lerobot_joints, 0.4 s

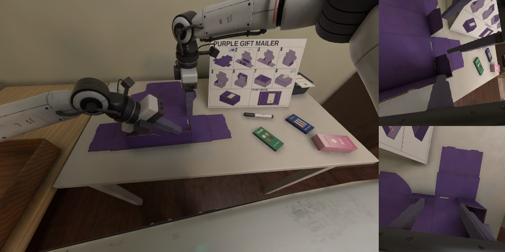R joints 114 12 -123 73 -58 74 -36, 534 -84 882, -1 0 -100, -100 10 1, 92. L joints 80 41 -84 117 -93 52 -109, 414 -22 875, 11 -65 -76, -8 -76 64, 0. Torso joints 276. Base. Camera 141 -14 1238, 61 -12 -78, -19 -98 0
{"right_j1.pos": 114.0, "right_j2.pos": 12.4, "right_j3.pos": -122.8, "right_j4.pos": 72.9, "right_j5.pos": -58.0, "right_j6.pos": 73.9, "right_j7.pos": -35.7, "right_grip.pos": 72, "left_j1.pos": 79.6, "left_j2.pos": 40.9, "left_j3.pos": -83.9, "left_j4.pos": 116.8, "left_j5.pos": -92.8, "left_j6.pos": 52.2, "left_j7.pos": -108.6, "left_grip.pos": 0, "t1.pos": 275.5, "forward.pos": 0.0, "left.pos": 0.0, "turn_left.pos": 0.0}

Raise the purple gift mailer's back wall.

{"right_j1.pos": 105.7, "right_j2.pos": 6.4, "right_j3.pos": -122.2, "right_j4.pos": 53.5, "right_j5.pos": -58.7, "right_j6.pos": 76.9, "right_j7.pos": -45.7, "right_grip.pos": 72, "left_j1.pos": 79.0, "left_j2.pos": 39.9, "left_j3.pos": -84.9, "left_j4.pos": 115.3, "left_j5.pos": -93.2, "left_j6.pos": 52.5, "left_j7.pos": -109.1, "left_grip.pos": 0, "t1.pos": 274.6, "forward.pos": 0.0, "left.pos": -0.1, "turn_left.pos": 0.0}
